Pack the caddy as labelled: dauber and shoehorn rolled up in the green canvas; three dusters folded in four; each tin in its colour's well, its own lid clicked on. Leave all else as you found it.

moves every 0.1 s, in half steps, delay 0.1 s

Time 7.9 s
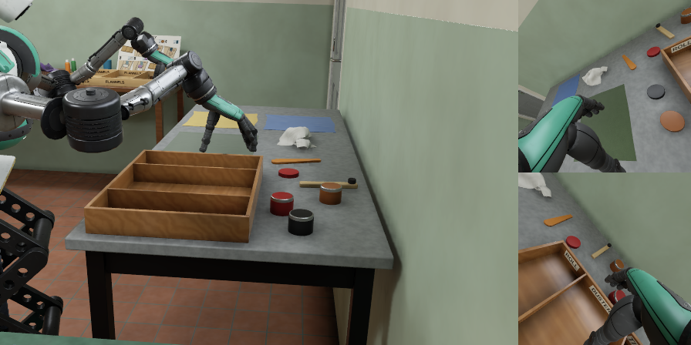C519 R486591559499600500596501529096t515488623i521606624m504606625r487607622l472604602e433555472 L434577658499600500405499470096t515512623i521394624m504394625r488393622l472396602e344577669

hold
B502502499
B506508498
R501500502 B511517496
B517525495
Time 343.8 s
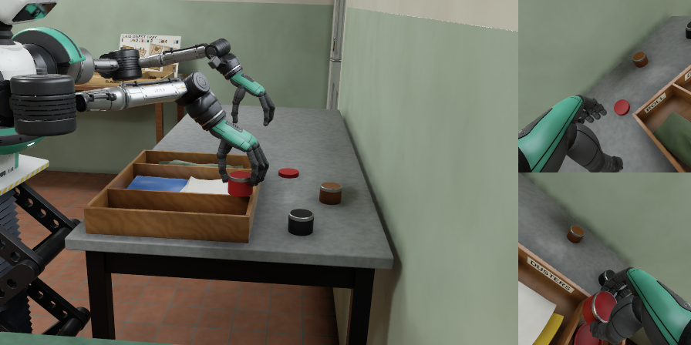C519 R493599523500600500600500496051t515513624i521579626m504579625r488573622l473575609e419546453 L499588623500600499402500519076t515499624i521408626m504408625r487408621l473407608e399556663

R457510477501504502500
R463512482
R472508488500502500500
R485504496e495494493
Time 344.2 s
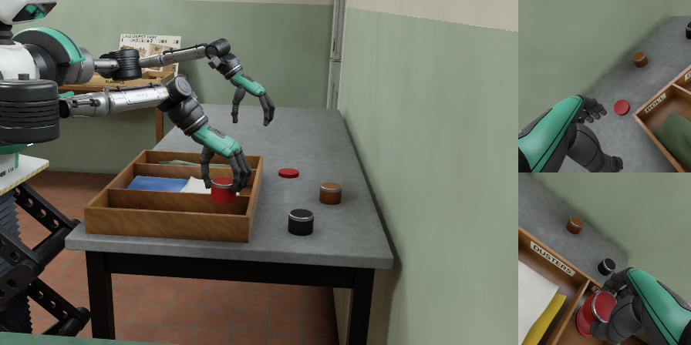C519 R485602519500600501600500494051t515513624i521579626m504579625r488573622l473575609e415547447 L499588623500600499402500519076t515499624i521408626m504408625r487408621l473407608e399556663

hold
R500498500
hold
hold
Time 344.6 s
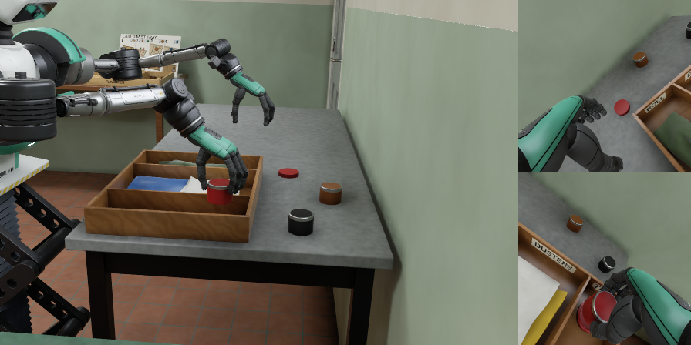C519 R485602519500600500600500494051t515513624i521579626m504579625r488573622l473575609e415546447 L499588623500600499402500519076t515499624i521408626m504408625r487408621l473407608e399556663

R500504497
R503508493
R504514488498500501500
R504518485
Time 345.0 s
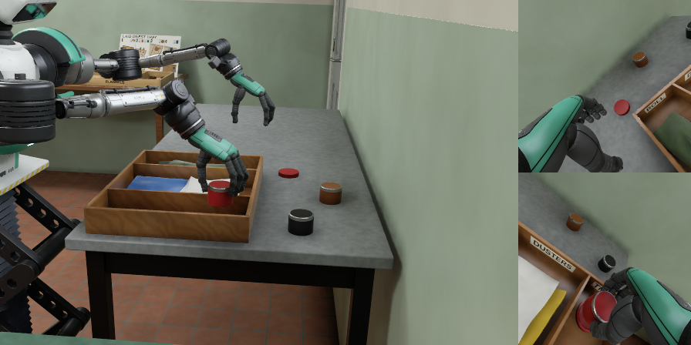C519 R485604517500600500600500494051t515513624i521579626m504579625r488573622l473575609e415547446 L499588623500600499402500519076t515499624i521408626m504408625r487408621l473407608e399556663

R502524486
R502524489
R503524493
R502524496
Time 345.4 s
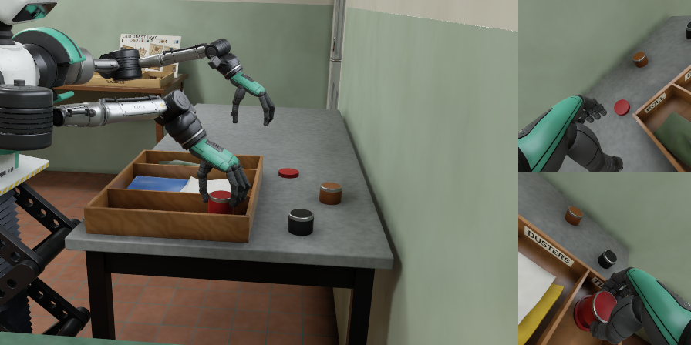C519 R486609515499600500600501494051t515513624i521579626m504579625r488573622l473575609e414550445 L499588623500600499402500519076t515499624i521408626m504408625r487408621l473407608e399556663

R500522497
R499514498
R499508498
hold
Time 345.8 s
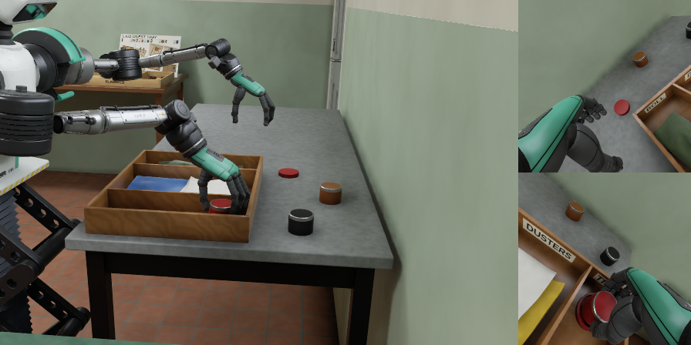C519 R486613514499600500600501494051t515513624i521579626m504579625r488573622l473575609e414551445 L499588623500600499402500519076t515499624i521408626m504408625r487408621l473407608e399556663

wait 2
R500500500
R500504500
R500508500
R500510500
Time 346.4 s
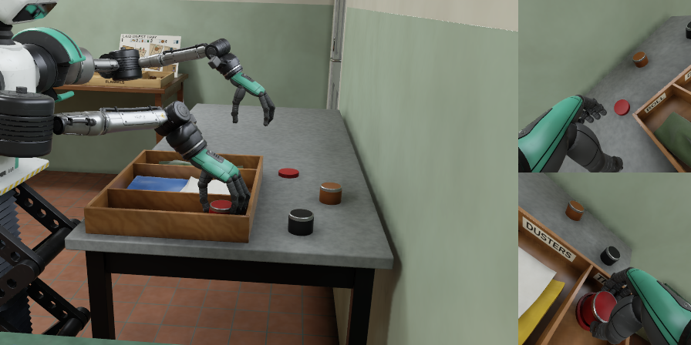C519 R486613514500600500600500494051t515513624i521579626m504579625r488573622l473575609e414552445 L499588623500600499402500519076t515499624i521408626m504408625r487408621l473407608e399556663

R500512500
R499496498t499507500m501497500
hold
R500494497i500496499
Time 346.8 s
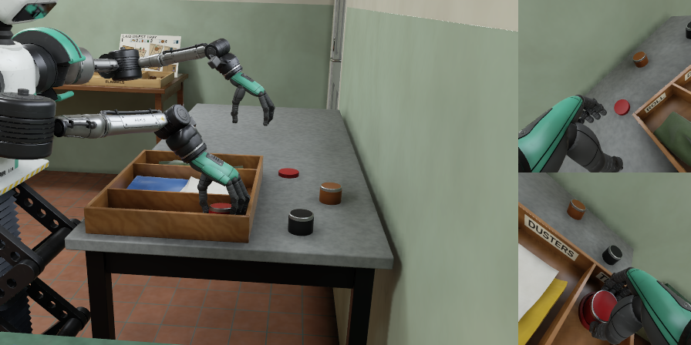C519 R486614515500600500600500494051t515513624i521579626m504579626r488573622l473575609e414552445 L499588623500600499402500519076t515499624i521408626m504408625r487408621l473407608e399556663

R500498500m500497499
hold
hold
R500498503t501507499
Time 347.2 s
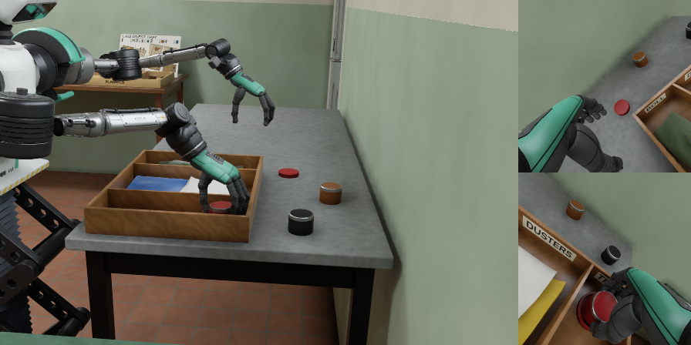C519 R486614514499600500600500494051t514513625i521578625m504579625r488573622l473575609e414552445 L499588623500600499402500519076t515499624i521408626m504408625r487408621l473407608e399556663

R499498506502498499500t501508499
R499500506
R498504504
R498506501
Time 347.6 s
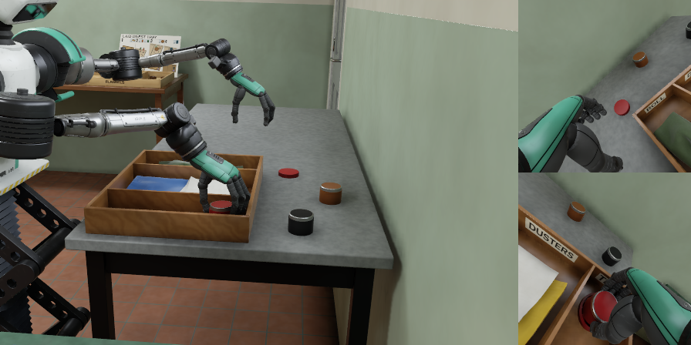C519 R486614515500600500600500495051t515513624i521579625m504579625r488573622l473575609e414552446 L499588623500600499402500519076t515499624i521408626m504408625r487408621l473407608e399556663

R500506500
R499506498
R499508498
R500498500
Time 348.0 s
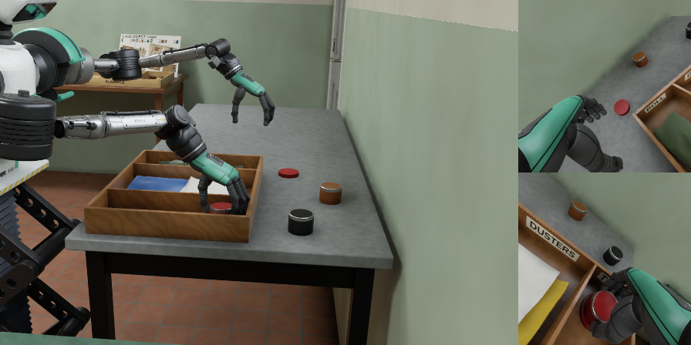C519 R486616515500600500600500495051t515513624i521579625m504579625r488573622l473575609e414553446 L498588623500600499402500519076t515499624i521408626m504408625r487408621l473407608e399556663

hold
hold
R500498500
hold
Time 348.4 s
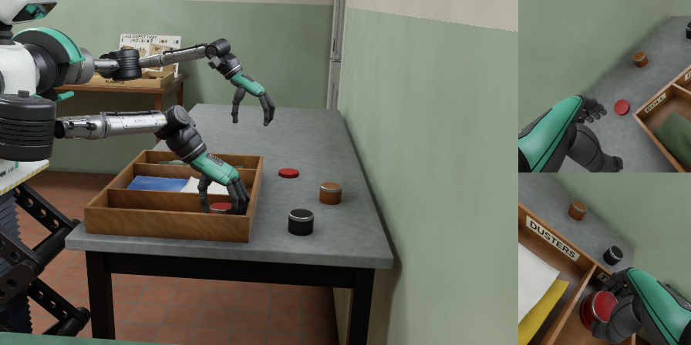C519 R486615516500600500600500495051t515513624i521579625m504579625r488573622l473575609e414553446 L499588623500600499402500519076t515499624i521408626m504408625r487408621l473407608e399556663

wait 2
R499500498
hold
R499502498
R500502497
R500502497
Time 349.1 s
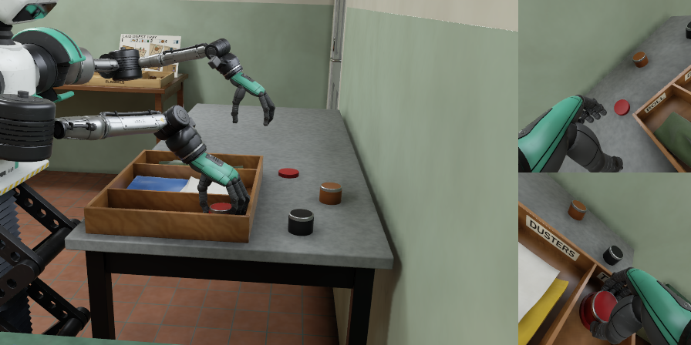C519 R486615515500600500600500495051t515513624i521579625m504579625r488573622l473575609e414553445 L499588623500600499402500519076t515499624i521408626m504408625r487408621l473407608e399556663

hold
R500502500
hold
hold
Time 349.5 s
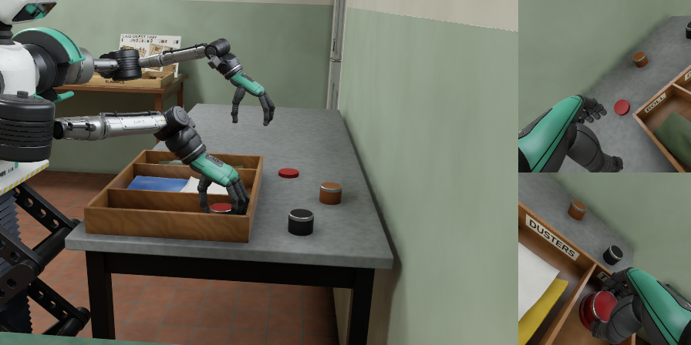C519 R486615515500600500600500495051t515513624i521579625m504579625r488573622l473575609e414553445 L498588623500600499402500519076t515499624i521408626m504408625r487408621l473407608e399556663

R499502498t501505500i500497500m500498500
R497500500t500501500i500499500m500499500
R496500501t500499500i500501500m500501500r500501500l500501500
Rt500498500i500502500m500501500r500502500l500502500
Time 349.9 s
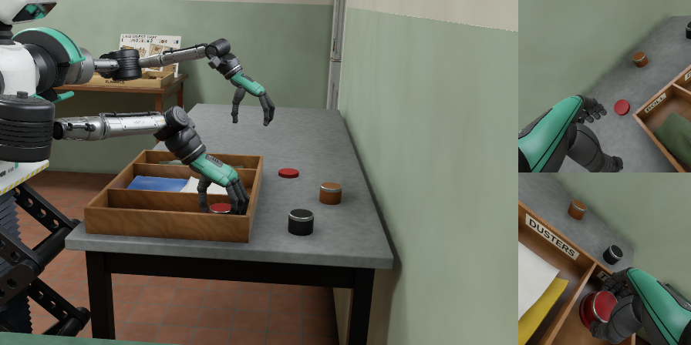C519 R485616515500600500600500495053t515512624i521580625m504580626r488573622l473575609e414553445 L499588623500600499402500519076t515499624i521408626m504408625r487408621l473407608e399556663

Rt500498500i500502500m500502500r500503500l500503500
R497498500t500497500i500503500m500503500r500503500l500503500
Ri500502500
hold
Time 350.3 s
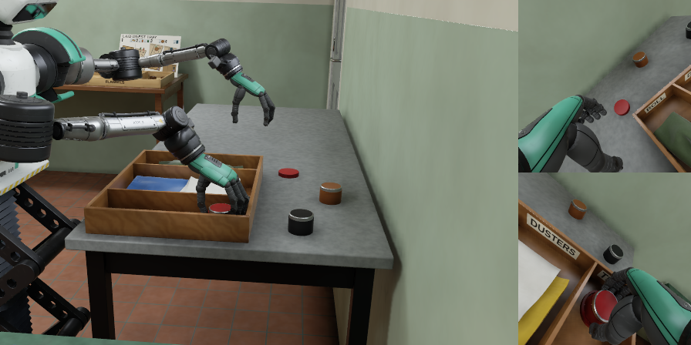C519 R485616515500600500600500495059t515509624i521583625m504583626r488576622l473578609e414553445 L499588623500600499402500519076t515499624i521408626m504408625r487408621l473407608e399556663

Rr500505500l500505500
Rt500501500r500508500l500507500
R500498500l500506500
R500490500
R498478501499502498500
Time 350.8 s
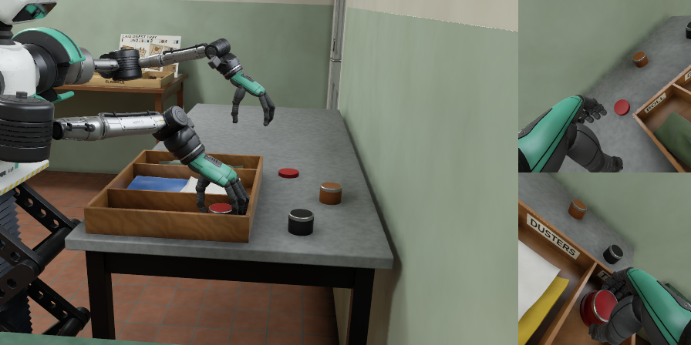C519 R485615515500600500600500495058t515510624i521583625m504583626r488584622l472585610e414553445 L499588623500600499402500519076t515499624i521408626m504408625r487408621l473407608e399556663

R500466503
R500458503
R501452502
R503454500
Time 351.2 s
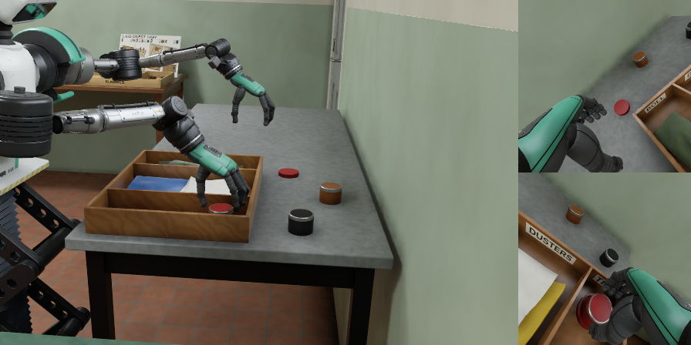C519 R485608515501600500600499494058t515510624i521583625m504583626r488584622l473585610e414550445 L499588623500600499402500519076t515499624i521408626m504408625r487408621l473407608e399556663

R503462500
R503472500
R501486502
hold
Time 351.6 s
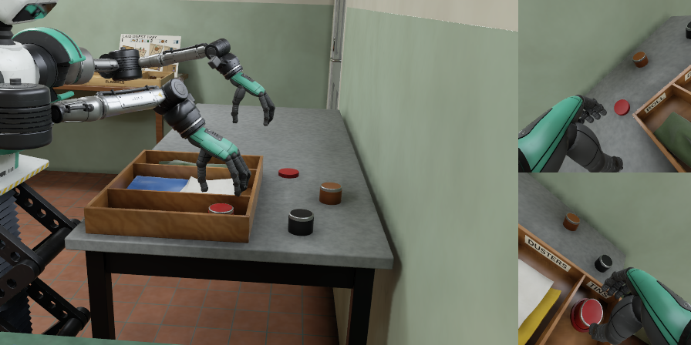C519 R486601516501600500600499494058t515510624i521583625m504583626r488584622l473585610e414548445 L499588623500600499402500519076t515499624i521408626m504408625r487408621l473407608e399556663

hold
hold
R513496498t500495500i500505500m500505500r500505500l500505499e505490507
R528492498t500493500i500507500m500507500r500507500l500507499
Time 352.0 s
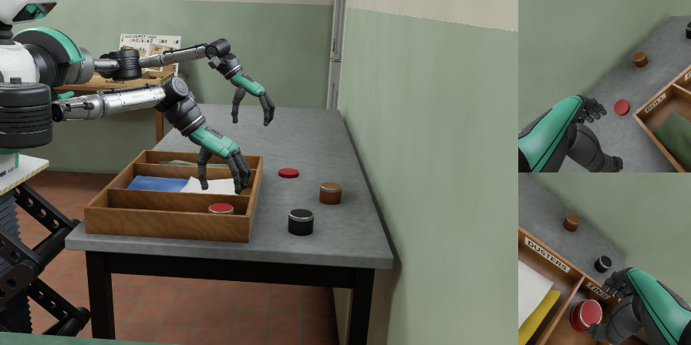C519 R487600516501600500600499494060t515509624i521584625m504584626r488585622l472587609e414547446 L499588623500600500402500519076t515499624i521408626m504408625r487408621l473407608e399556663

R545490498500498500500
R558490498
R563492499
R565492498500498500500
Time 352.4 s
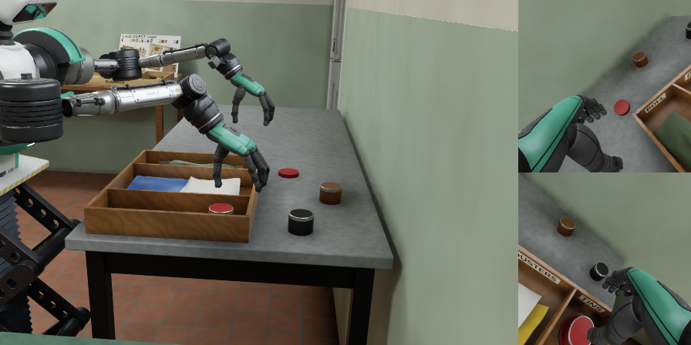C519 R498599515500600500600500495072t515503624i521590625m504590626r488591622l473591609e418547451 L499588623500600500402500519076t515499624i521408626m504408625r487408621l473407608e399556663

R565494498
R563498499
R564502501e522500548
R564506504e521500554
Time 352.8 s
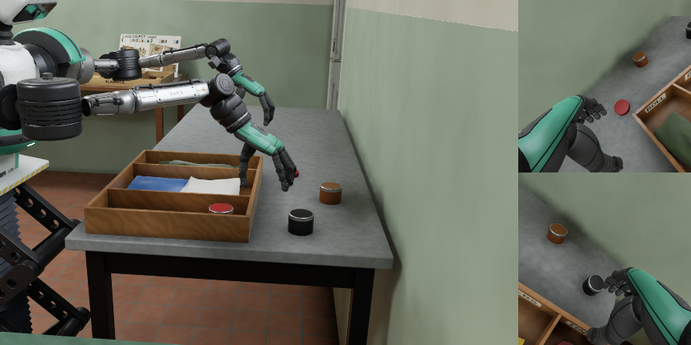C519 R512599515499600500600501496072t515503624i521590625m504590626r488591622l473591609e422548460 L499588623500600500402500519076t515499624i521408626m504408625r487408621l473407608e399556663

R564510504
R561516503
R556526502
R550534501
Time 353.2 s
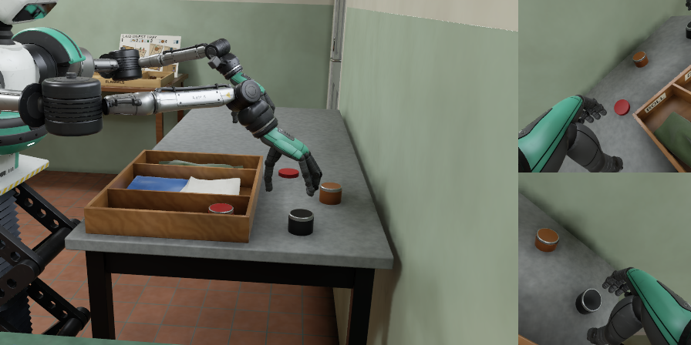C519 R525602516499600500600501496072t515503624i521590625m504590626r488591622l473591609e426550474 L499588623500600500402500519076t515499624i521408626m504408625r487408621l473407608e399556663

R533536501
R517530500
R506518498
hold
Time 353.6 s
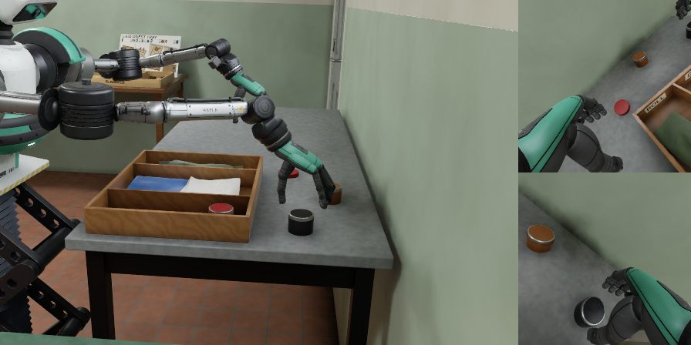C519 R529609516499600500600501496072t515503624i521590625m504590626r488591622l473591609e427554482 L499588623500600500402500519076t515499624i521408626m504408625r487408621l473407608e399556663

hold
hold
R498504501
R497510502
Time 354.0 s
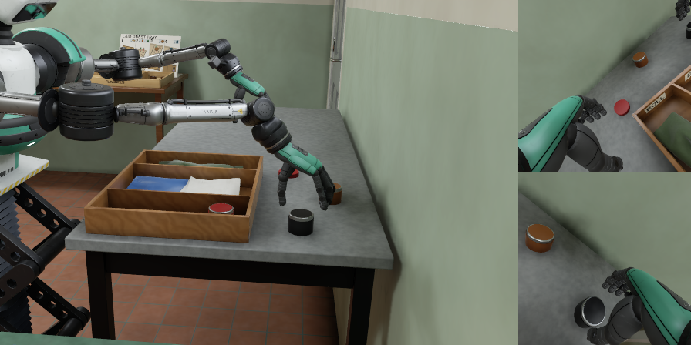C519 R529610516500600500600500496072t515503624i521590625m504590626r488591622l473591609e427554482 L499588623500600499402500519076t515499624i521408626m504408625r487408621l473407608e399556663

R495518503
R494524502
R496526501
R500526500
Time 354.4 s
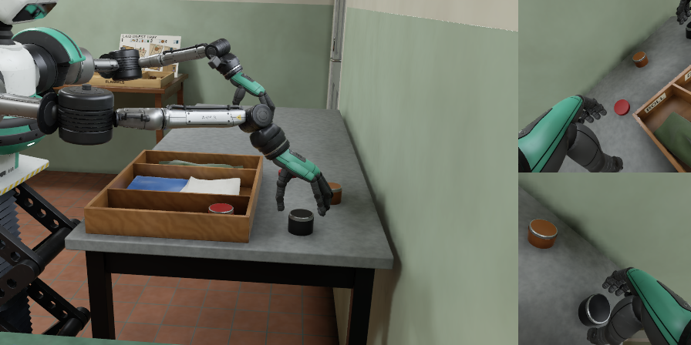C519 R528614516500600500600500495072t515503624i521590625m504590626r488591622l473591609e427556481 L499588623500600499402500519076t515499624i521408626m504408625r487408621l473407608e399556663

R501520502
R500514500
hold
R499502498
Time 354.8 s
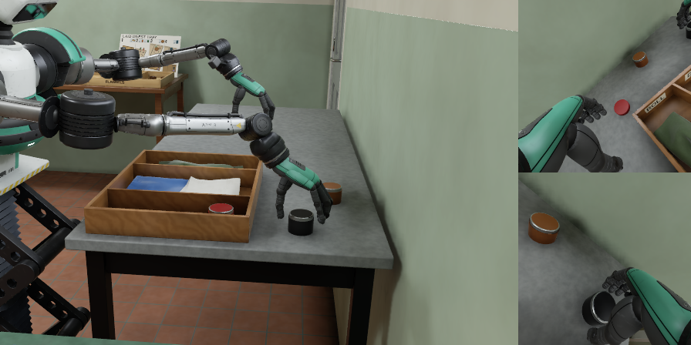C519 R529617516500600500600500496072t515503624i521590625m504590626r488591622l473591609e427558483 L499588623500600499402500519076t515499624i521408626m504408625r487408621l473407608e399556663

hold
R500500500
hold
hold
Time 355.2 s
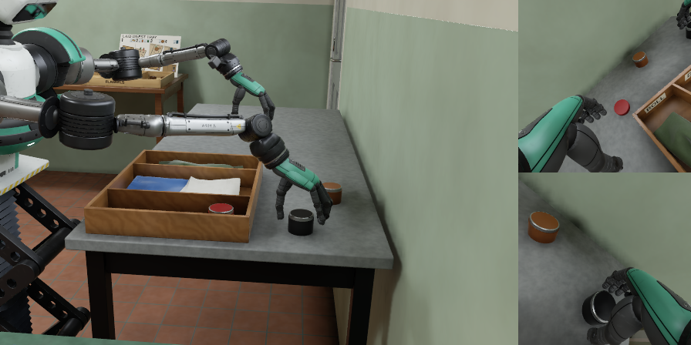C519 R529617516500600500600500496072t515503624i521590625m504590626r488591622l473591609e427558483 L499588623500600499402500519076t515499624i521408626m504408625r487408621l473407608e399556663

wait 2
Rt500506500i500494500m500495500r500495500l500495501
Rt500512500i500488500m500489500r500490500l500489501
Rt500512500i500488500m500488500r500489500l500490500
Rt500504500i500498500m500499499l499497499
Rt501512499i499494500m500498499r500495500l499499499
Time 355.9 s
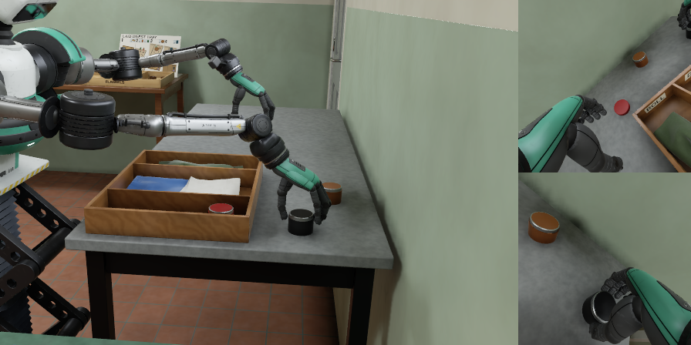C519 R529617516500600500600500496052t515513624i521579625m504580626r488581622l473579610e427558483 L499588623500600499402500519076t515499624i521408626m504408625r487408621l473407608e399556663

Rt502525496i499488499m500495499
Rt502532492i499483497m500492498
Rt502529493i500483497m500492499
Rt502530492i500479496m501488498r500496500l500496500
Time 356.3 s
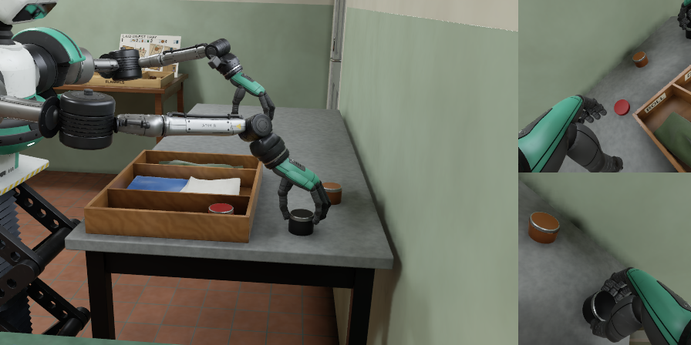C519 R529617516500600500600500496049t515517624i521580626m503582625r488577622l472579609e427558483 L499588623500600499402500519076t515499624i521408626m504408625r487408621l473407608e399556663

Rt502527493
Rt502525494i499481497
Rt501522495i499485497m500490498
Rt501519496i499487498m500492498
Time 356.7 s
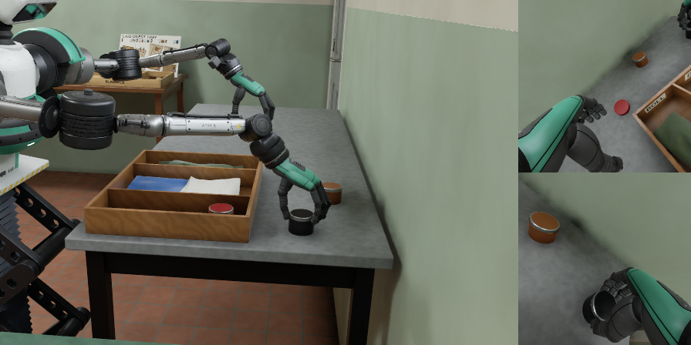C519 R529617516500600500600500496049t515516624i522579625m504580625r488574622l472575609e427558483 L499588623500600499402500519076t515499624i521408626m504408625r487408621l473407608e399556663

Rt501517497i499489498m500493499
Rt501515498i499490499
Ri499489499m500494499
hold
Rt501517497
hold
R500490500
R499476498 L502500503500498500500
R497458500502498499500t501519497i499488498m501493499 L506500505500496500500
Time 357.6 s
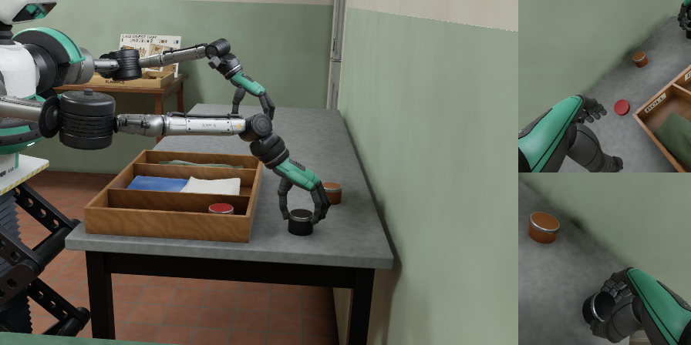C519 R529616516500600500600500496049t515515624i521579626m503580625r488574622l472575609e427557482 L499588623500600499402500519076t515499624i521408626m504408625r487408621l473407608e399556663

R497442500 L510502507500494500500
R488432504e500462476 L510502507502494499500
R473436507500498500500 L510504510502494499500
R456450514500496500500 L510502510500494500500
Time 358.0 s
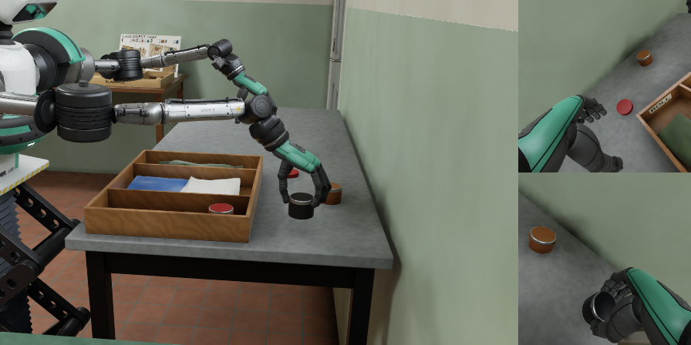C519 R527604517501600500600499497049t515515624i521579625m504580625r488574622l472575609e427550476 L501589624500600500401500515076t515499624i521408626m504408625r487408621l473407608e400556662

R444466518500494500500 L511502509500494500500
R437480522498492501500 L511502509500496500500
R436490523500490503500 L511504509500496500500
R432498526501490502500e484492457 L509502509500496500500
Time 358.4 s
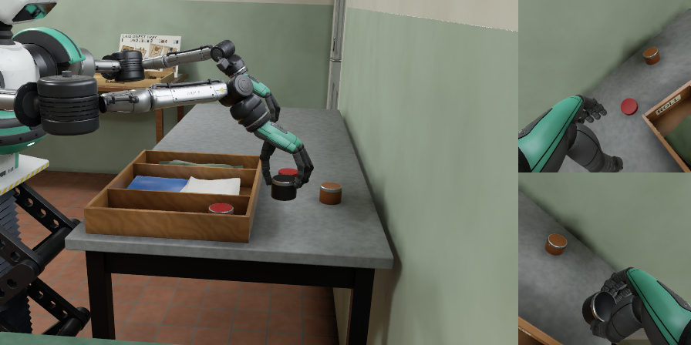C519 R514597521501600500600499502049t515515624i521579625m504580625r488574622l472575609e424548465 L504590627500600500401500510076t515499624i521408626m504408625r487408621l473407608e402557661

R432500526501490502500e486490463 L507502507500496500500
R432498526501492502500 L507500507500496500500
R432498526500492503500 L507502507500496500500
R432498526498492501500 L507502507502496499500
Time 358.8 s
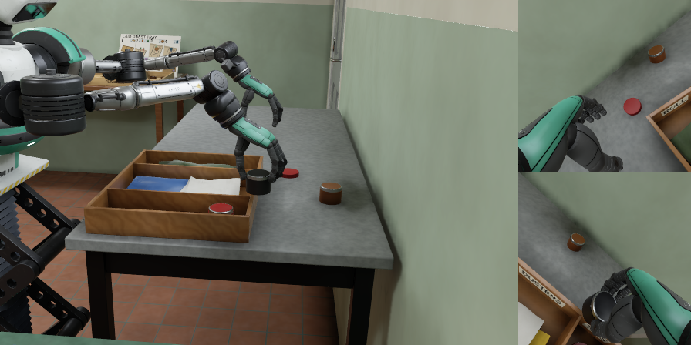C519 R501597526501600501600499508049t515515624i521579625m504580625r488574622l472575609e421547457 L505590628500600500400500508076t515499624i521408626m504408625r487408621l473407608e403557660

R432500526500492500500 L507502507502496499500
R434500525501492502500 L507502507500496500500
R433500523500492503500e491492484 L507502507
R433498523500492500500e492490486 L509502506500496500500
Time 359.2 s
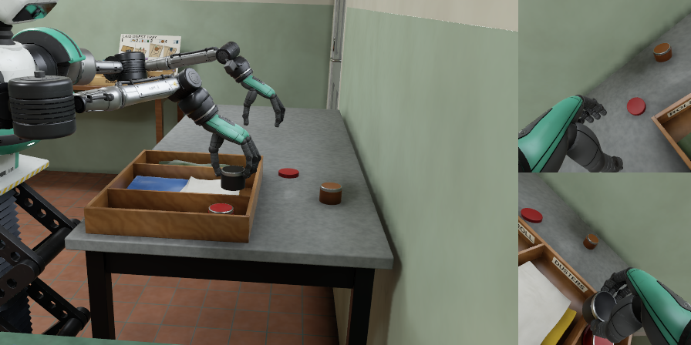C519 R487597531501600500599499514049t515515624i521579625m504580625r488574622l472575609e419546453 L507591630500600500400500505076t515499624i521408626m504408625r487408621l473407608e404558660

R432500521500490500500e491494484 L509502509
R432502521500490503500 L509502509500496500500
R433500520500492503500 L510500507499494498500
R431502520500492500500 L510502507500494500500
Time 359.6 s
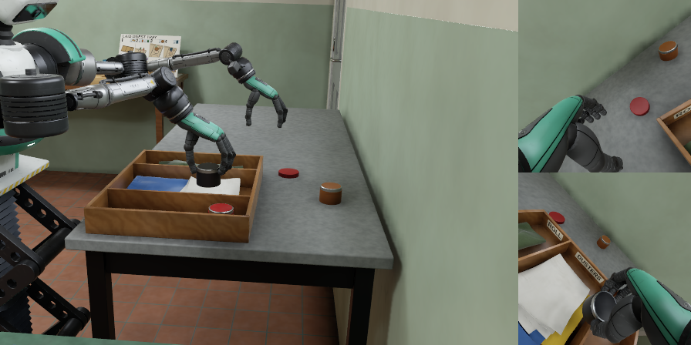C519 R473597536501600500598499520049t515515624i521579625m504580625r488574622l472575609e417546451 L509591631500600500400500502076t515499624i521408626m504408625r487408621l473407608e405558659

R432504519500490500500 L510502510500496500500
R432504519498490501500e498498497 L511502509500496500500
R431506517500490503500e498496497 L511502509502494499500
R431506517501490502500e498498497 L511504509502494499500
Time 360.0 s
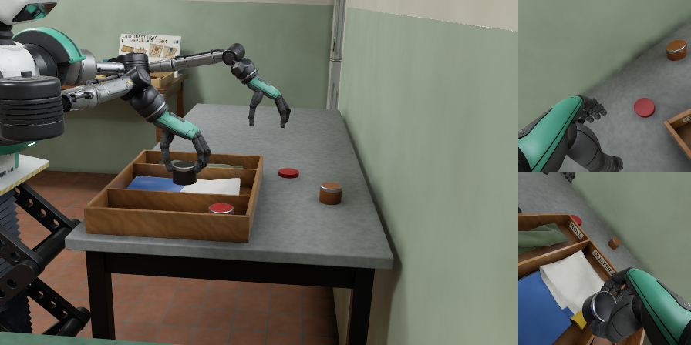C519 R458598540501600500596499527049t515515624i521579625m504580625r488574622l472575609e416546449 L512592633500600500400500498076t515499624i521408626m504408625r487408621l473407608e407559658

R433506516500492500500t500518497 L510504510500496500500
R439504514500492500500 L509502509500496500500
R452506512 L507502507500496500500
R470504506498496501500 L505502504
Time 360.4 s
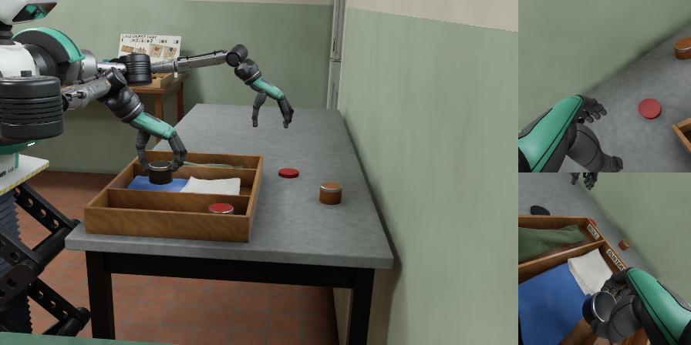C519 R445599544501600501595499532049t514515624i521579625m504580625r488574622l472575609e417546449 L514593635500600500400500495076t515499624i521408626m504408625r487408621l473407608e408559657

L503500500
R497498500
hold
hold
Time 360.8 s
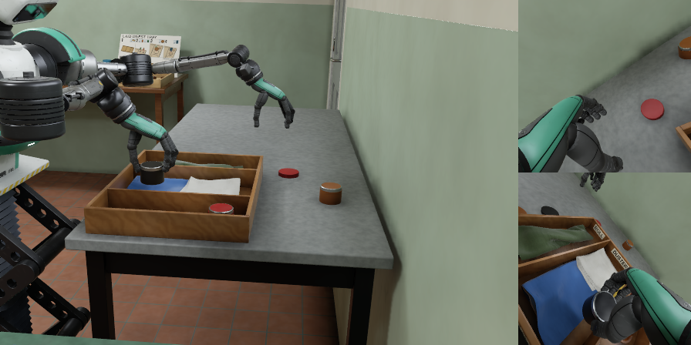C519 R442600544500600500594500534049t514515624i521579625m504580625r488574622l472575609e417546450 L514593636500600500400500494076t515499624i521408626m504408625r487408621l473407608e409559656

B500500496
B499501483
B499503466
B499505450
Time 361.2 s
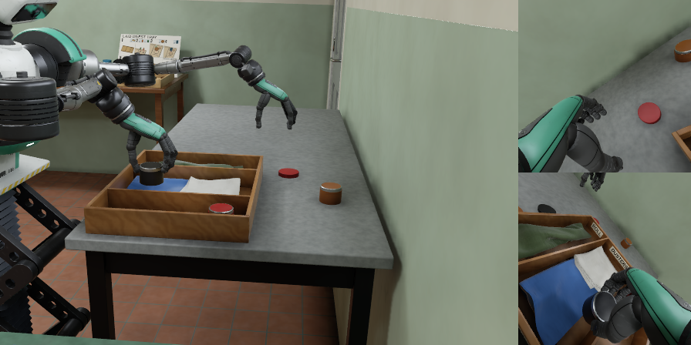C519 R442600540500600500596500529049t514515624i521579625m504580625r488574622l472575609e412546447 L518593628500600500400500499076t515499624i521408626m504408625r487408621l473407608e414559654

B498506440
R500500500t502518497i500489498 B498506435
B498505436
B499504443
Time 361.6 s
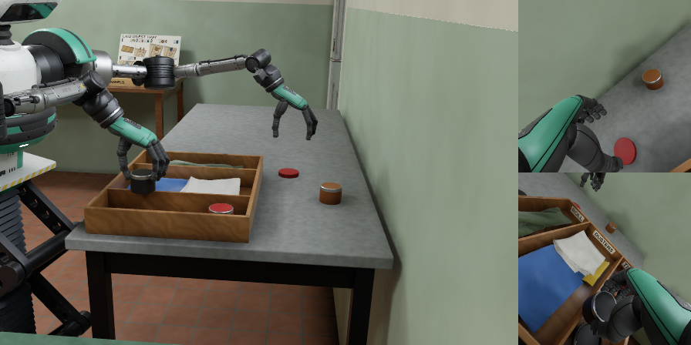C519 R439600525500600500599500511049t515515624i521579625m504580625r488574622l472575609e392546439 L530593597500600500402500518076t515499624i521408626m504408625r487408621l473407608e433559642

B499504456
B499503472
hold
hold
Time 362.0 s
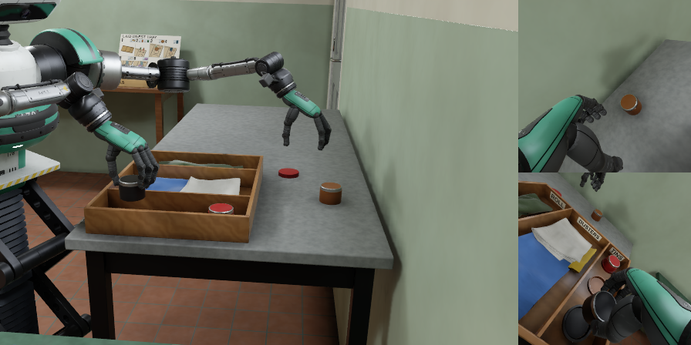C519 R436600518500600500600500502049t515515624i522579625m504580625r488574622l472575609e382546437 L534593582500600500404500527076t515499624i521408626m504408625r487408621l473407608e441559635

L498498501
hold
hold
hold
